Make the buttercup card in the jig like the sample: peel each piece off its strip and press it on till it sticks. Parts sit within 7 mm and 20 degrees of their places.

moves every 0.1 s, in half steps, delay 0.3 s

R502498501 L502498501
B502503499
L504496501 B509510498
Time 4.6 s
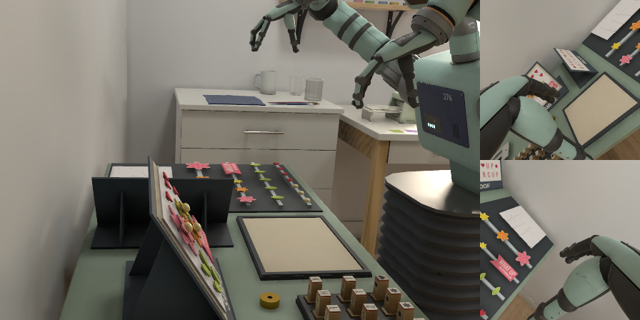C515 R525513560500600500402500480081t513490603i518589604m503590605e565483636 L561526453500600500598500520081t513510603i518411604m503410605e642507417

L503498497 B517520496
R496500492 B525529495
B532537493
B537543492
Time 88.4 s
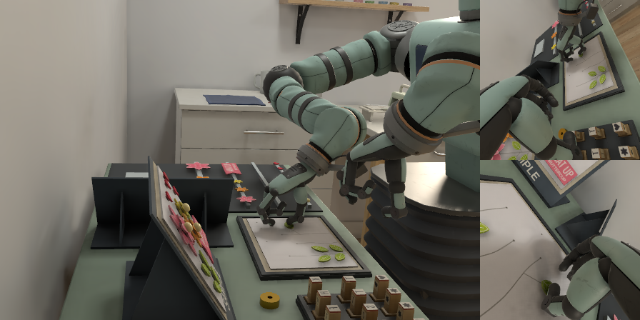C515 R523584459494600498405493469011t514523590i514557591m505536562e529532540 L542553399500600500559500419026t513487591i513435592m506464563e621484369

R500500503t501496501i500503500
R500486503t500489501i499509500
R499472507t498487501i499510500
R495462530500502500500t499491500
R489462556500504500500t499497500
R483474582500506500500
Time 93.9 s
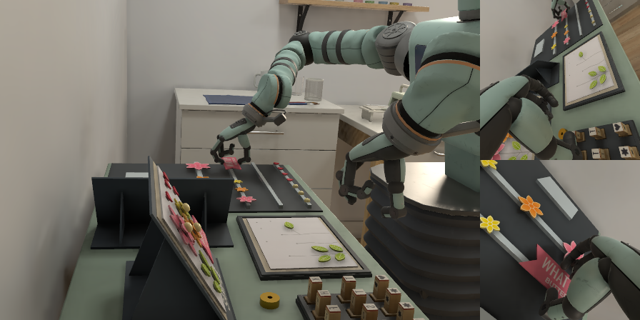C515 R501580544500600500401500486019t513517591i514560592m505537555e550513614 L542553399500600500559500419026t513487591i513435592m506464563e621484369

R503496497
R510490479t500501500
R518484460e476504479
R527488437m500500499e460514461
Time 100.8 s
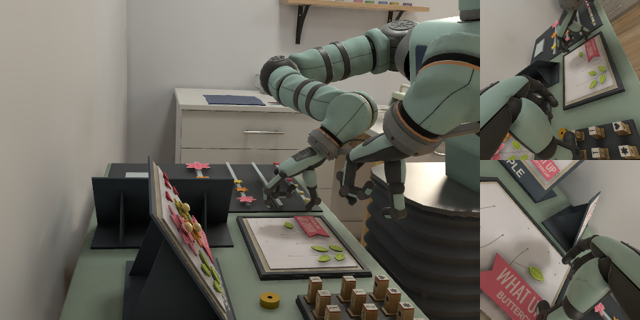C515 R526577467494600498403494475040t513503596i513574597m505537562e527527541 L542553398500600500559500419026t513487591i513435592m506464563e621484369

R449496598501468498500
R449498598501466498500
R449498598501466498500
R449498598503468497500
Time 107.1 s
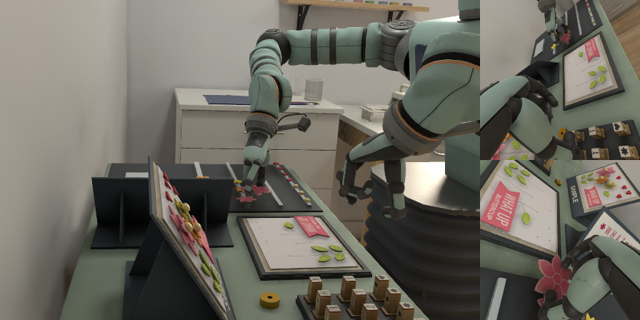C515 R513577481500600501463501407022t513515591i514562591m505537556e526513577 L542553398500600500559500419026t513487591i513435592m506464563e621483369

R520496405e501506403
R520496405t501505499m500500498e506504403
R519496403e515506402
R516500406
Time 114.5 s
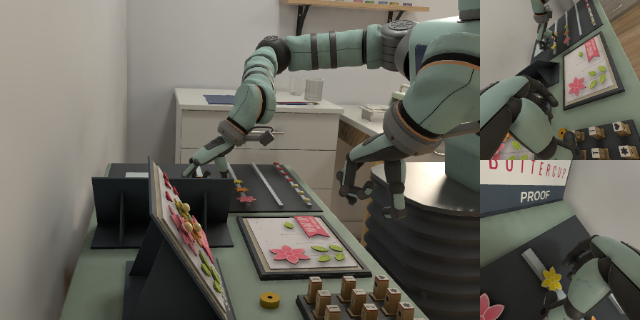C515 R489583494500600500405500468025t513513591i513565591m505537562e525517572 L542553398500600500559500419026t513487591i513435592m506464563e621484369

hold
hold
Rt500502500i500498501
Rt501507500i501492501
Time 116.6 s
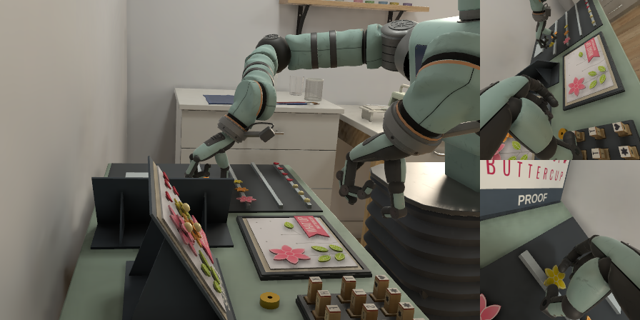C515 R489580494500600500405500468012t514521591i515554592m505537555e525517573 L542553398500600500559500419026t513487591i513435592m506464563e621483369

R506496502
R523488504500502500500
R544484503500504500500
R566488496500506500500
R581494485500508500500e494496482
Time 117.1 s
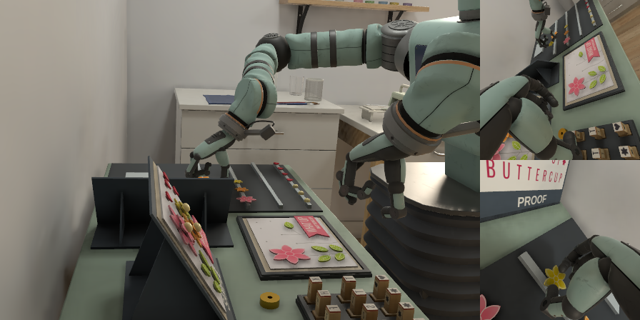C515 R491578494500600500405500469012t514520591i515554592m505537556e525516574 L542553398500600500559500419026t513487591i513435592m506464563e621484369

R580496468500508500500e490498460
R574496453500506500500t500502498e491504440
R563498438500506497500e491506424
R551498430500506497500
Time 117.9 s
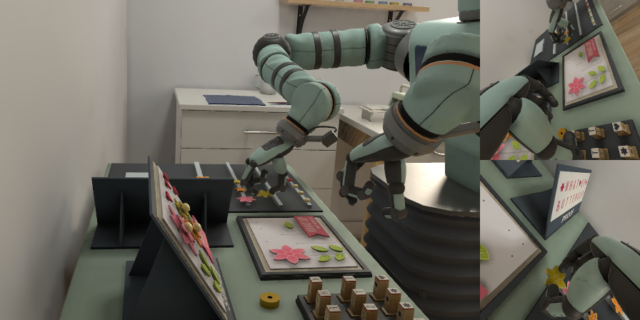C515 R517577478500600500402500478012t514521590i515554592m505537556e523516557 L542553398500600500559500419026t513487591i513435592m506464563e621484369

R513508422499506502500t499503499i501495498m500500498
R507518436499504502500
R505526463497504500500m500500498
R502530488
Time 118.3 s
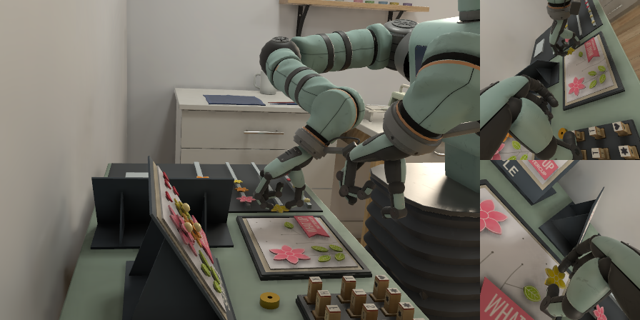C515 R522578459500600500401500484012t514521591i515554592m505537556e526517536 L542553398500600500559500419026t513487591i513435592m506464563e621484369

R500522500t500501498
R500514503i500496499m500500501
Rt499500499m500500502
hold
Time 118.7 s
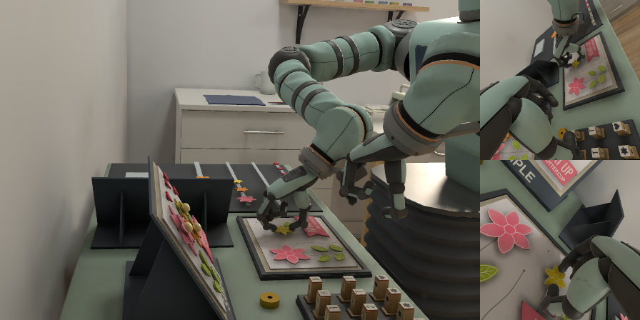C515 R523584451500600500401500486012t514521591i515554592m505537554e531522526 L542553398500600500559500419026t513487591i513435592m506464563e621484369

hold
Rt500501499m500500501
Ri501497499
Rt500501500i500499500
Rt500499500i500501500m500500499
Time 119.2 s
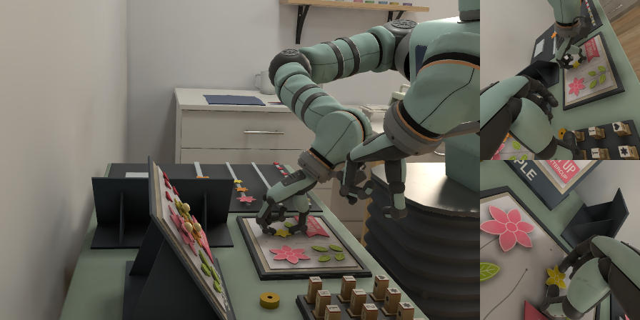C515 R523585451500600499401500486012t514521590i515554592m505537556e531523526 L542553398500600500559500419026t513487591i513435592m506464563e621484369

Rt500498500i500501500
Rt500497500i500502500
Rt499497500i499503500
Rt499495500i499508500m500500501
Rt500497500i499509500m500500504
Rt500499500i499509500m500500505
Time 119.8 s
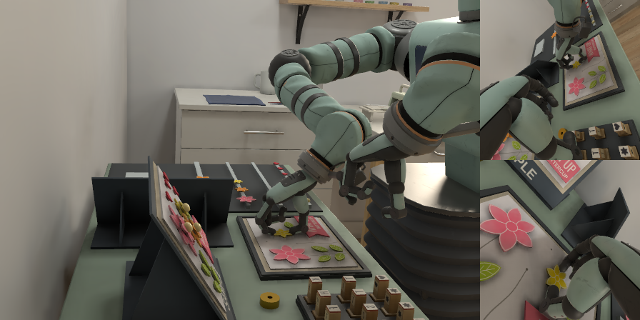C515 R523585451500600499401500486015t514519590i515555591m505537556e531523526 L542553398500600500559500419026t513487591i513435592m506464563e621484369

Ri499506501m500500504
Rm500500503
hold
hold
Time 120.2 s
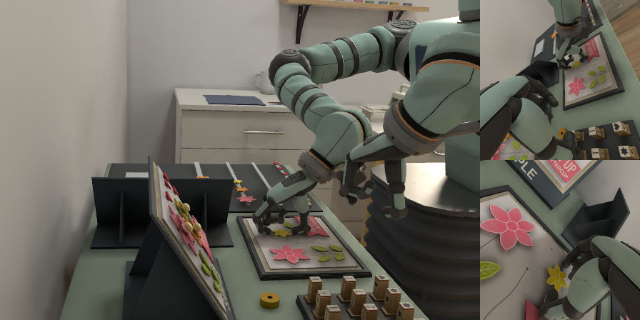C515 R523585451500600499401500486022t513516590i514564591m505537560e531523526 L542553398500600500559500419026t513487591i513435592m506464563e621484369

R502490501i499501501
R499484502i500500501
R482484500499500507500i500498500
R469488497498500514500i500497500
R477494499
R493496502
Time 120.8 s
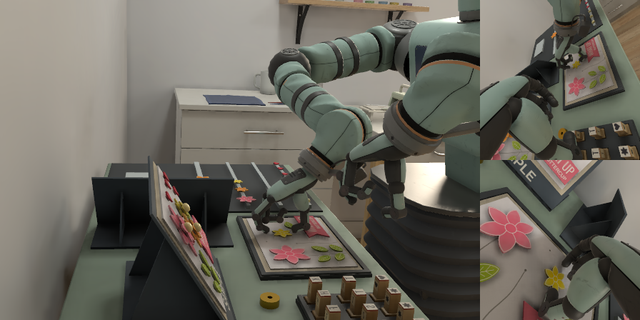C515 R522584451500600499401500486022t513516590i513565592m505537562e530522526 L542553398500600500559500419026t513487591i513435592m506464563e621484369

hold
hold
R502502501
R502506501
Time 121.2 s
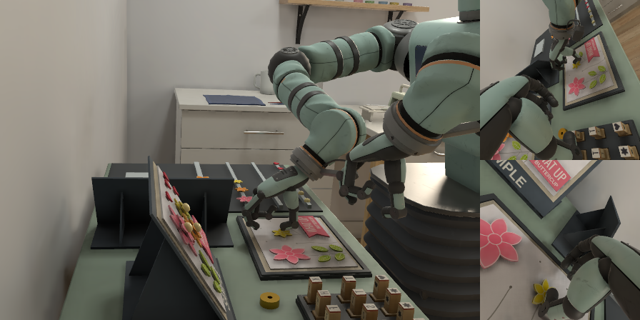C515 R517583451494600499401493486021t513516590i513563592m505537562e530522526 L542553398500600500559500419026t513487591i513435592m506464563e621484369

R503506503
R503506503
hold
Rt500500501
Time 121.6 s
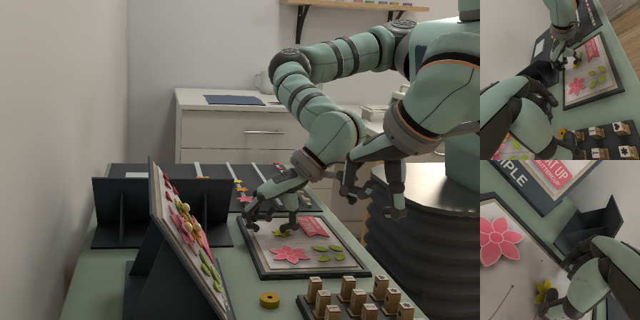C515 R517584451494600499401494486021t513516590i513563592m505537562e531523526 L542553398500600500559500419026t513487591i513435592m506464563e621484369

Rt500500502
R500502503500500503500
hold
Rt501499502
R500500503t500496502i500503499
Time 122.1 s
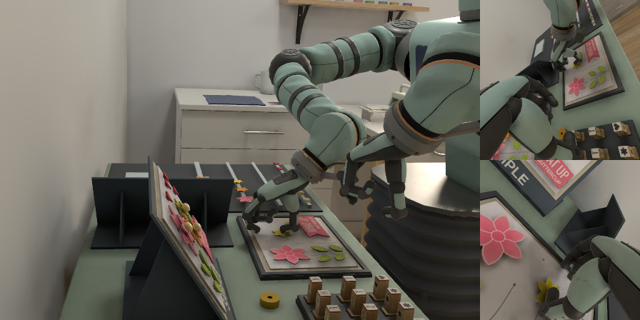C515 R518584450494600499401494486020t513517589i513563592m505537562e531523526 L542553398500600500559500419026t513487591i513435592m506464563e621484369

R500488503t498491502i499507499
R499474507500498500500t497490502
R498462530500496500500t498494500
R498462558500492500500t500499499i500501500e475468557
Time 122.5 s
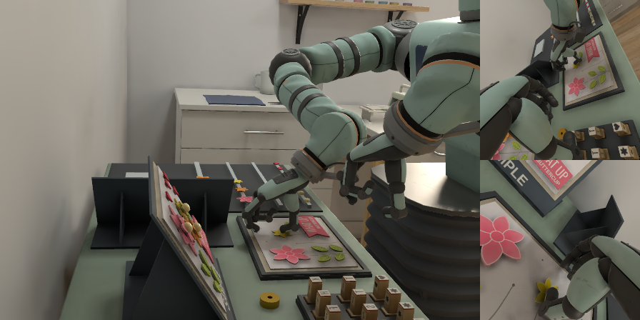C515 R518584451493600499401493486022t514516591i513564591m505537562e531523526 L542553398500600500559500419026t513487591i513435592m506464563e621484369

R494476581501490498500t501501499
R491490597500488497500
R487496605500488497500t501501500
R485498605503488497500
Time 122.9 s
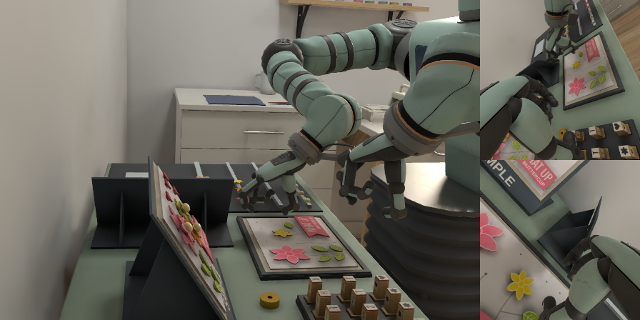C515 R516577461494600499402493480032t512509591i513569591m505537562e526517538 L542553398500600500559500419026t513487591i513435592m506464563e621484369

R482498602503488497500
R479498603503488497500
R474498601503488497500e519482608
R467498598503488497500e526478603
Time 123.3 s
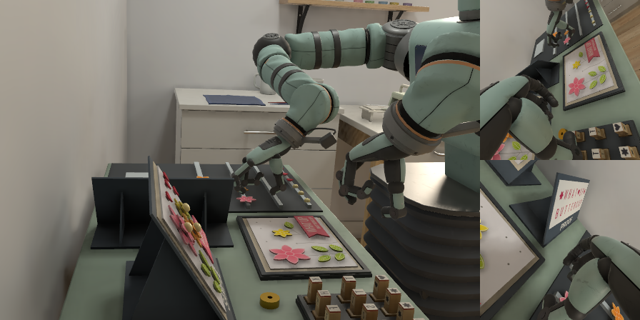C515 R512577483495600498404495471031t513510591i513569591m505537562e523515563 L542553398500600500559500419026t513487591i513435592m506464563e621484369

R460498594500488497500e534480597
R451498589500488497500
R435498576503488497500
R424498559501488498500
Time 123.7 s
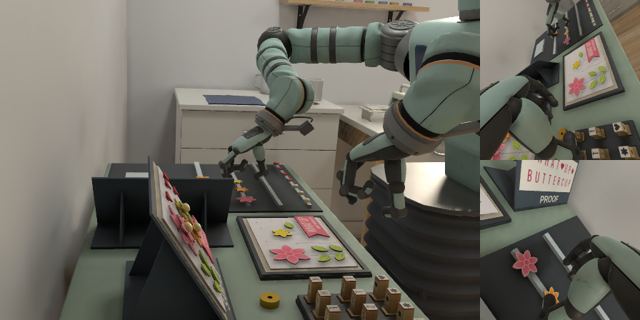C515 R506577502497600499407497463031t513510591i513569591m505537562e527512581 L542553399500600500559500419026t513487591i513435592m506464563e621484369

R430504533501490498500
R444508513501492498500
R469506503
hold
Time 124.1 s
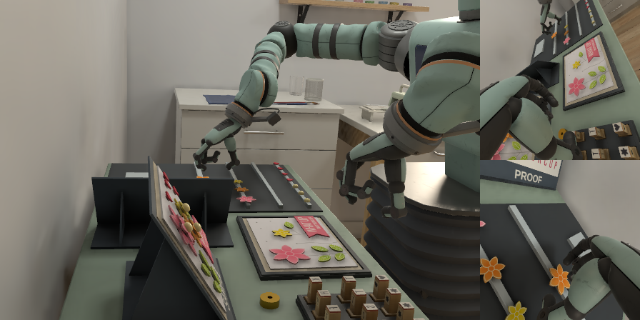C515 R491577517499600499411499455031t513510591i513569591m505537562e533508595 L542553399500600500559500419026t513487591i513435592m506464563e621484369

hold
hold
R503510503
R503522503
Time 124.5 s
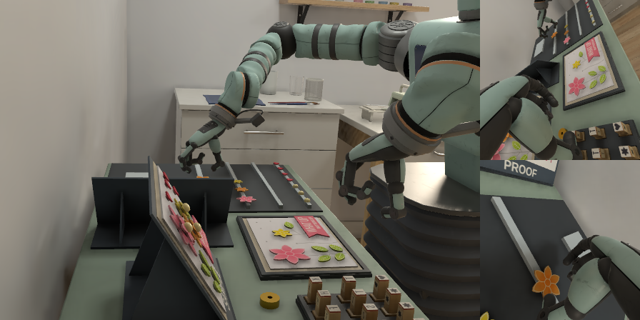C515 R486579517500600500412500453031t513510591i513569591m505537562e533509594 L542553398500600500559500419026t513487591i513435592m506464563e621484369

R503522503
R503514503
R503506503
hold
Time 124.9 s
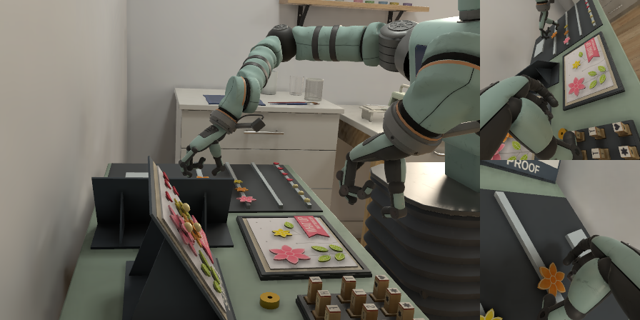C515 R486582517500600500412500453031t513510591i513569591m505537562e533511593 L542553398500600500559500419026t513487591i513435592m506464563e621484369

hold
Rt500502499i500497500
Rt501507499i501492500
Rt501510500i501488501
Rt500504500i500499500
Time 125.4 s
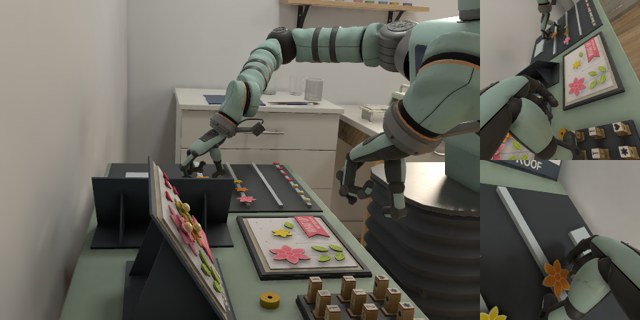C515 R486584518500600500412500453030t513510591i513569591m505537562e533512593 L542553398500600500559500419026t513487591i513435592m506464563e621484369

Rt500503499i500499499m500500498
Rt500502499i500500499m500500497
Ri500497499
Rt500503500i500497500m500500497
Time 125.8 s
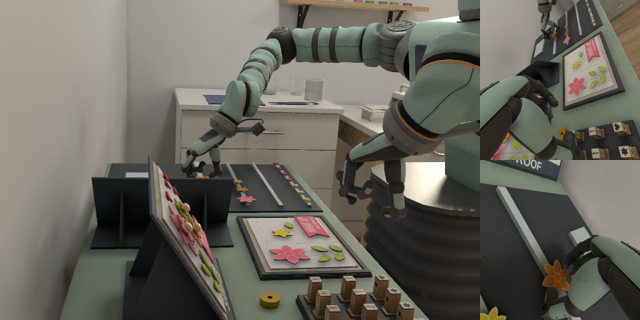C515 R486584518500600500412500453020t513517590i514562591m505537562e533512593 L542553398500600500559500419026t513487591i513435592m506464563e621484369

Rt500501500i500498500
Rm500500497
Rt500502500i500498500m500500499
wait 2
R502492501
R502484501t501502499
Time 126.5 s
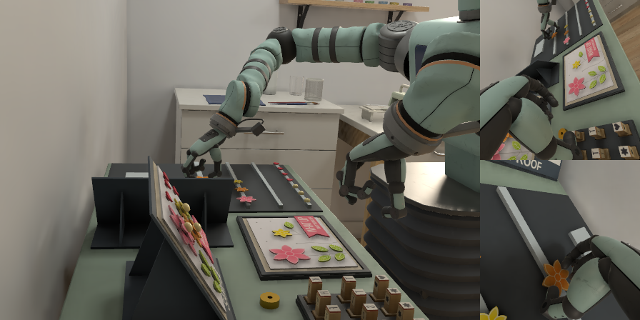C515 R486584518500600500412500453017t513519590i514560591m505537557e533512593 L542553398500600500559500419026t513487591i513435592m506464563e621484369

R502474501
R502468501
R502476501i500497499
Rt500502500
R502496501
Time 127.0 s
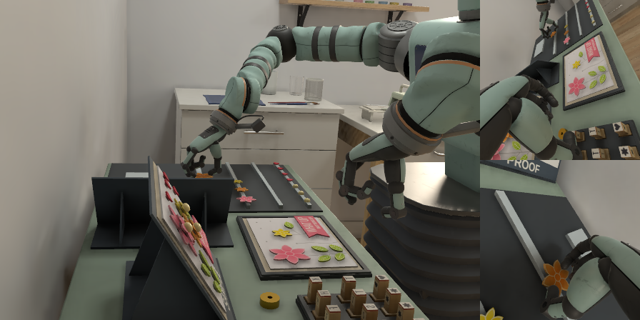C515 R486581518500600500412500453016t514520590i514560592m505537557e533510594 L542553399500600500559500419026t513487591i513435592m506464563e621484369

hold
R504496501
R519490490499504502500e495492493
R538484477499506502500e493492489
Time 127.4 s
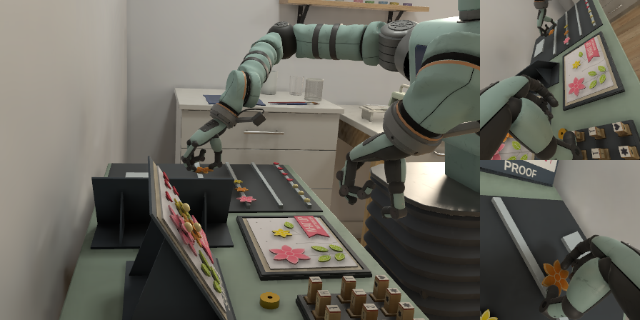C515 R486578517500600500412500453016t514519591i514560591m505537557e533509594 L542553398500600500559500419026t513487591i513435592m506464563e621484369

R556486458500508500500
R568492442501510498500
R568498432500510500500
R562498427500510500500
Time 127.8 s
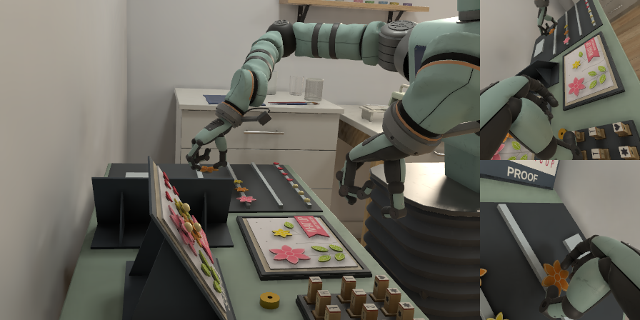C515 R491576514499600499410499456016t514519591i514560591m505537557e531508592 L542553399500600500559500419026t513487591i513435592m506464563e621484369

R557498423500510500500t499503499
R554498420500510500500i501497499e475508408
R549496418500510500500t500504499m500500499
R544496417500512500500i500496499
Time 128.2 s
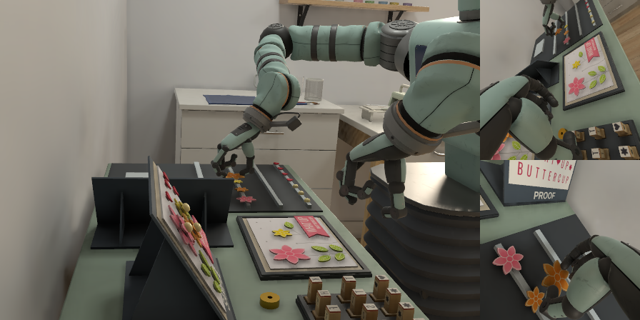C515 R504576501500600500408499462016t514519591i514560591m505537557e527511582 L542553398500600500559500419026t513487591i513435592m506464563e621484369

R541498414500512500500i500496499m500500498
R540498413500510500500
R535496412499510502500t500504499
R532496412497510500500
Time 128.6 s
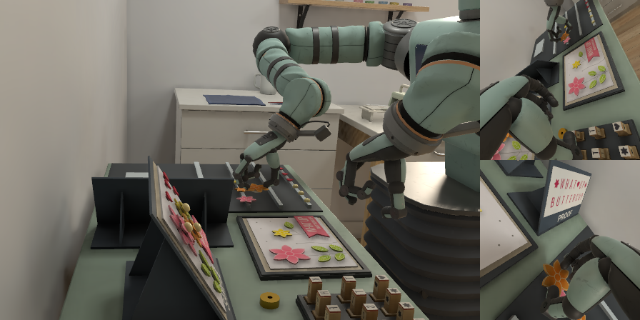C515 R515576482500600500405500470016t513520591i514560591m505537556e523512560 L542553398500600500559500419026t513487591i513435592m506464563e621483369

R532496412498510499500
R530498412500510500500
R525506421499510502500
R519518437497508500500
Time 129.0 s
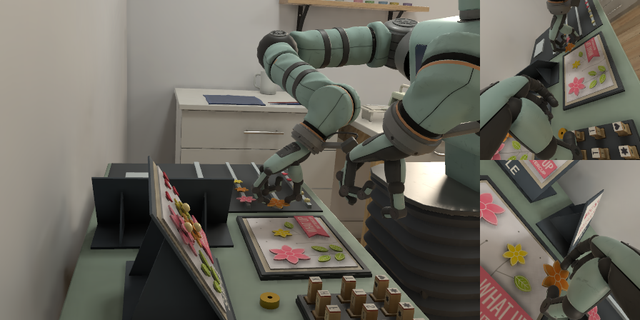C515 R523576460500600500402500479016t513520591i514559591m505537555e527514532 L542553398500600500559500419026t513487591i513435592m506464563e621483369

R510526464497504500500
R505530488499502502500
R502524501
R500514503t500502499i500498499
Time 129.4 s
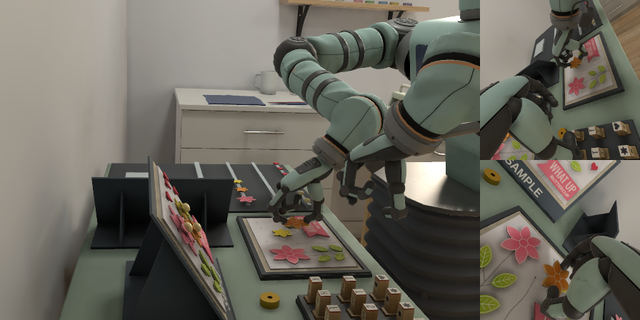C515 R528579445500600501401500485016t513520591i514559591m505537555e533517519 L542553398500600500559500419026t513487591i513435592m506464563e621483369

Rm500500501
Rm500500502
hold
Rt500502500
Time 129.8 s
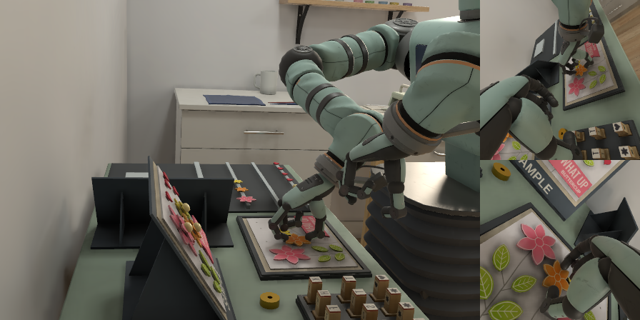C515 R528584443500600500401500486016t513520590i514559591m505537555e535521517 L542553399500600500559500419026t513487591i513435592m506464563e621484369

hold
Rt500501500i500499500
Rt500499500i500501500m500500499
Rt500498500i500502500
Rt500497500i500502500
Rt500497500i500503500
Rt499496500i499504500
hold
Rm500500503
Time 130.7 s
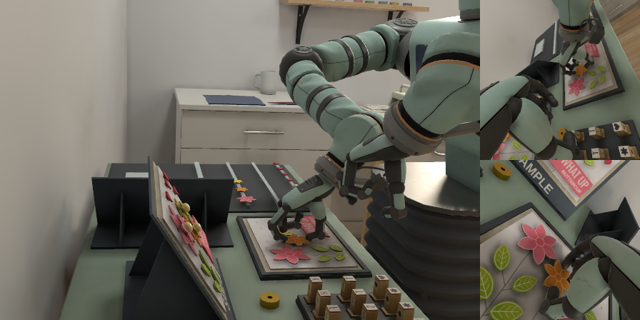C515 R528585443499600500401500486019t513518590i514561591m505537556e535521517 L542553398500600500559500419026t513487591i513435592m506464563e621484369

Rt500499500m500500505
Rm500500505
Rm500500504
hold
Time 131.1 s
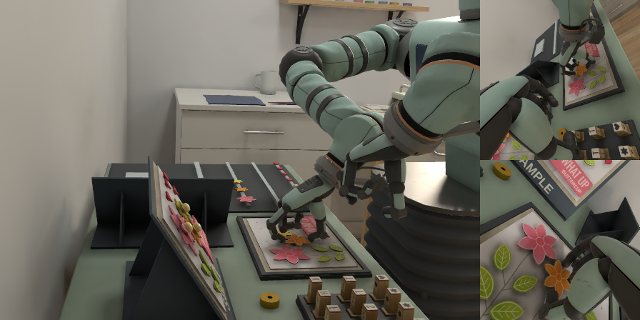C515 R528585443499600500401500486024t513514590i513565591m505537556e535521517 L542553398500600500559500419026t513487591i513435592m506464563e621483369

R503488503
R499482502499500502500
R479484500498500509500
R462488499498500514500e500492497
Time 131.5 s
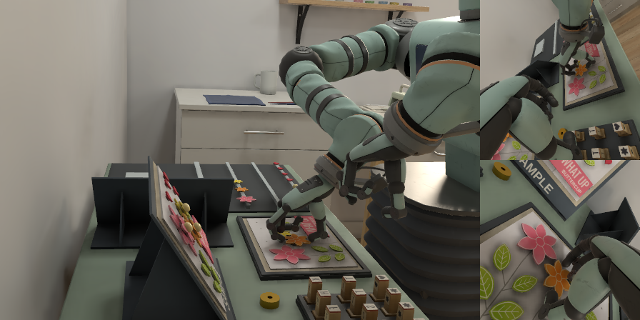C515 R528585443500600500401500486024t513514590i513565591m505537562e535521517 L542553398500600500559500419026t513487591i513435592m506464563e621484369

R472492500e501494496
R492496501e500498497
hold
hold
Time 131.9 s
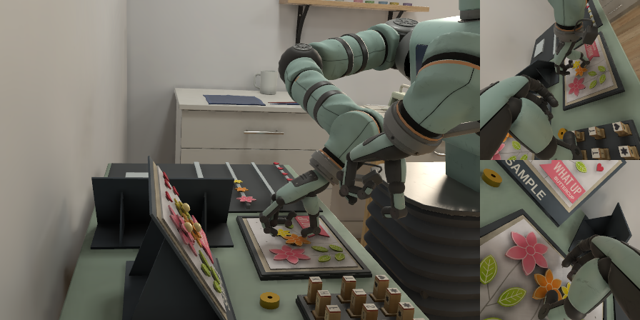C515 R523582442493600499401493486024t513514590i513565591m505537562e535519517 L542553398500600500559500419026t513487591i513435592m506464563e621484369

R502500501
R502506501
R503506503
R503506503
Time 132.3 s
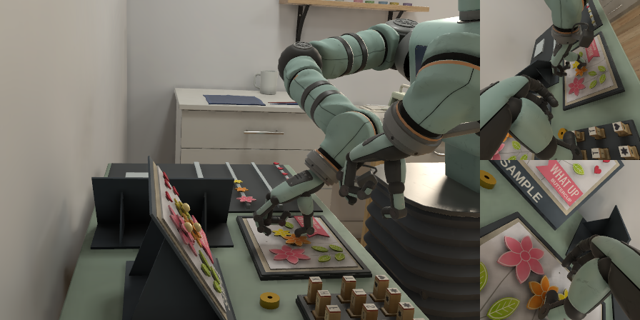C515 R522582442493600499401493486024t513514590i513565591m505537562e535518517 L542553398500600500559500419026t513487591i513435592m506464563e621484369

Rt501499501
hold
hold
R500488503t500496501i500502500
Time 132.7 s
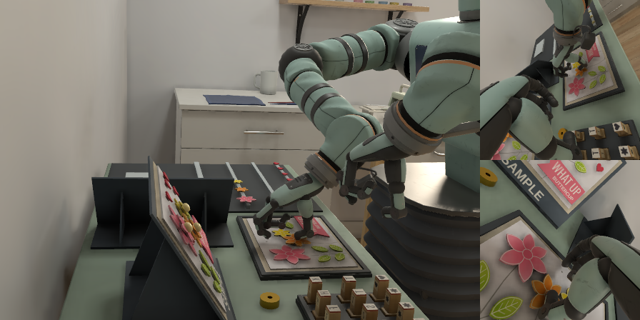C515 R522583442493600499401493486024t513514590i513565591m505537562e535519517 L542553398500600500559500419026t513487591i513435592m506464563e621484369

R501472508499498502500
R498464533500494500500
R495468561501488498500
R490480589500486497500t500501500
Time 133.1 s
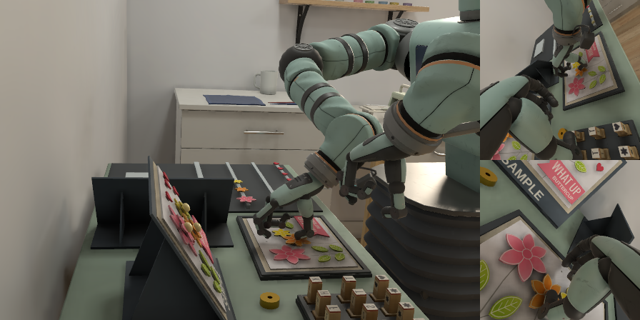C515 R522583442493600499401493486025t513513590i513565591m505537562e535519517 L542553398500600500559500419026t513487591i513435592m506464563e621484369

R486490606501486496500t500501500
R481496612504486495500
R478498613504486495500
R474498609501486496500e491488618
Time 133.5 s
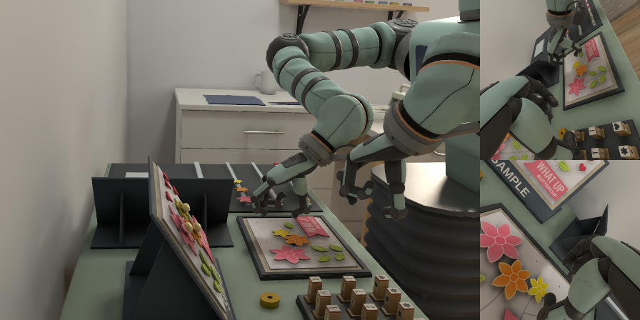C515 R521577454494600498402494479028t513511591i513567591m505537562e528515530 L542553398500600500559500419026t513487591i513435592m506464563e621484369

R467498603501486496500e501486616
R469506583501488496500e508494593
R472510558503490497500
R484506528501494498500
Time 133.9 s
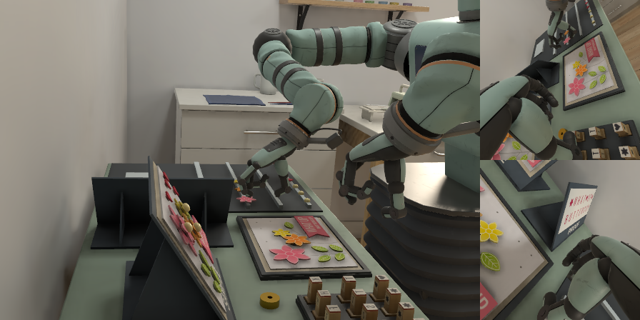C515 R514577480498600499406497467027t513512591i513567591m505537562e523512563 L542553398500600500559500419026t513487591i513435592m506464563e621484369

R495500509
hold
hold
R502512501501500498500
